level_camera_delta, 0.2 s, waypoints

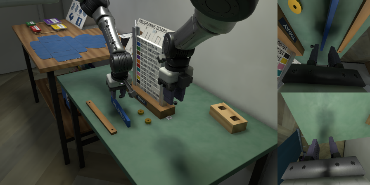R 114 397 663, 0 100 0, 85 0 53, 30. L -86 528 911, -12 95 28, -91 0 -40, 30. Camera 1337, 0 50 87, 100 -1 0

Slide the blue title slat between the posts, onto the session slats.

R500500500 L515523464477501491500
